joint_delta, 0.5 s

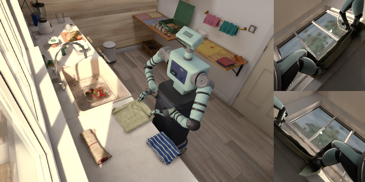R joints 7 41 -65 120 -61 -66 119, 362 -98 939, 81 21 -54, 53 13 84, 0, tips 13 32 106, 19 41 105, 7 42 106. L joints 43 39 -106 112 -29 -111 151, 365 74 915, 82 -23 -53, -51 14 -85, 0, tips 12 -32 105, 18 -41 105, 4 -40 105. Torso joints 337. Base. Camera 1006 820 2063, -41 -62 -67, -86 51 6

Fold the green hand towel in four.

R510496527571692473353500t502525489i497486493m497491495 L537533535610632517417500t503476489i498515494m500506497 B500500500
